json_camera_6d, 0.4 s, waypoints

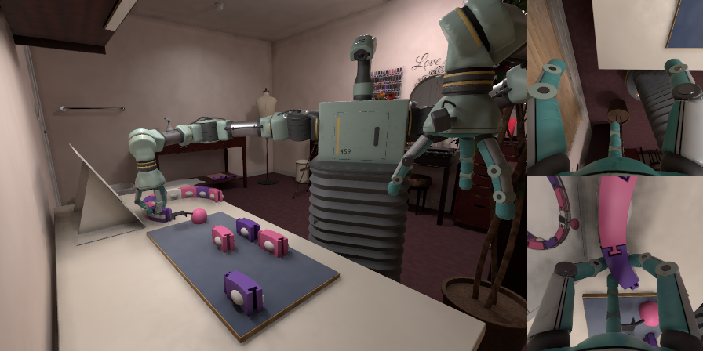R -379 121 912, 6 95 30, 97 -13 22, 27, tips 0 -18 144, 24 16 147, -17 5 143. L 301 26 416, 2 97 22, -94 -6 35, 142, tips 0 82 147, 71 -41 147, -71 -41 147. Base. Camera 356, -2 -97 -22
{"right": {"position": [-0.379, 0.121, 0.912], "rotation": [-0.245, -0.281, 0.928, 0.968, -0.130, 0.216], "gripper": 0.027, "thumb": [0.000, -0.018, 0.144], "index": [0.024, 0.016, 0.147], "middle": [-0.017, 0.005, 0.143]}, "left": {"position": [0.301, 0.026, 0.416], "rotation": [-0.352, 0.217, -0.910, -0.936, -0.059, 0.348], "gripper": 0.142, "thumb": [0.000, 0.082, 0.147], "index": [0.071, -0.041, 0.147], "middle": [-0.071, -0.041, 0.147]}, "base": [0.000, 0.000, 0.000]}

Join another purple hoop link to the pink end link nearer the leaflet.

{"right": {"position": [-0.379, 0.121, 0.912], "rotation": [-0.236, -0.282, 0.930, 0.970, -0.130, 0.207], "gripper": 0.033, "thumb": [0.000, -0.022, 0.144], "index": [0.026, 0.017, 0.147], "middle": [-0.019, 0.007, 0.143]}, "left": {"position": [0.300, 0.026, 0.416], "rotation": [-0.352, 0.216, -0.911, -0.936, -0.060, 0.348], "gripper": 0.142, "thumb": [0.000, 0.082, 0.147], "index": [0.071, -0.041, 0.147], "middle": [-0.071, -0.041, 0.147]}, "base": [0.000, 0.000, 0.000]}
